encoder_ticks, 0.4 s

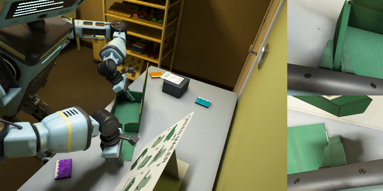R joints 134 56 -115 105 -97 64 -134, 557 -316 19, 25 2 -97, 8 -100 0, 0. L joints 120 23 -102 115 -135 84 -79, 533 56 28, 61 1 -79, 4 -100 1, 9. Torso joints 339. Base. Camera 660 -774 705, -6 79 -62, 99 14 7
3574,2689,739,3239,939,2773,521,0,3413,2310,885,3359,513,3002,1150,9,339,0,0,2048

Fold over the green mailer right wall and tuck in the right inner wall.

3564,2700,734,3274,913,2768,553,0,3404,2308,874,3358,495,3001,1161,5,339,0,0,2048
